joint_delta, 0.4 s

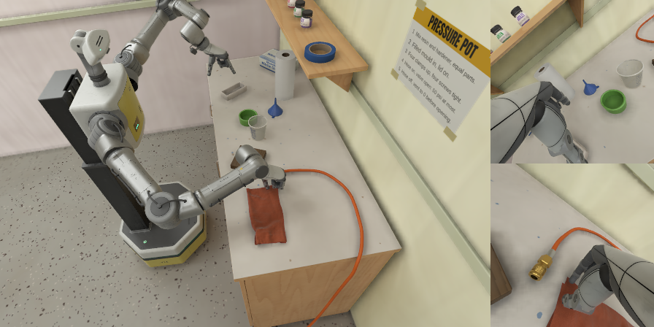R joints 49 65 -38 85 -117 68 -154, 692 -362 18, -8 0 -100, 100 0 -8, 12, tips 15 30 134, 16 70 135, 7 47 80, -11 43 71. L joints 99 78 -73 121 -99 78 -113, 530 200 222, 0 0 -100, -100 0 0, 74, tips 9 10 133, 16 -112 134, 7 -47 80, -11 -43 71. Torso joints 685. Camera 572 -1055 984, 1 65 -76, 99 -10 -7

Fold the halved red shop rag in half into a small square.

R500496498493499497496492t501506500i501496500m500500500r500500500 L500499500499500500499499t500499500i500501500m500500499r500500500
